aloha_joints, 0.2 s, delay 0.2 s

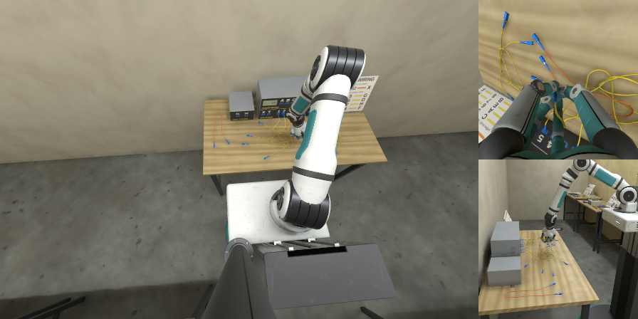R joints 17 53 106 -63 30 -1, 524 -259 90, -2 -46 -89, 74 59 -32, 24, tips 0 -11 148, 2 4 141, 14 20 147, -15 20 147, -5 7 144. Torso joints 867. Base. Camera 3 181 950, 41 -3 -91, -8 -100 0
[0.298, 0.923, 1.842, -1.107, 0.519, -0.011, 0.15, 0.000, -0.011, 0.148, 0.002, 0.004, 0.141, 0.014, 0.020, 0.147, -0.015, 0.020, 0.147, -0.005, 0.007, 0.144, 0.867, 0.000, 0.000, 0.000]

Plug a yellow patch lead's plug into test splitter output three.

[0.290, 0.913, 1.964, -1.547, 0.520, -0.031, 0.06, 0.000, 0.002, 0.140, -0.003, 0.000, 0.139, 0.014, 0.020, 0.147, -0.014, 0.020, 0.148, 0.001, 0.000, 0.142, 0.867, 0.000, 0.000, 0.000]
